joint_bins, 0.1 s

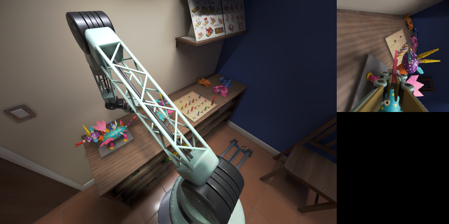R joints -6 56 105 120 -69 93, 705 -198 156, -23 -84 -49, -47 -34 81, 5. Torso joints 220. Camera 44 159 832, 56 -45 -70, -63 -78 0

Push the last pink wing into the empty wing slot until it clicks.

128 128 129 128 128 129 0 128
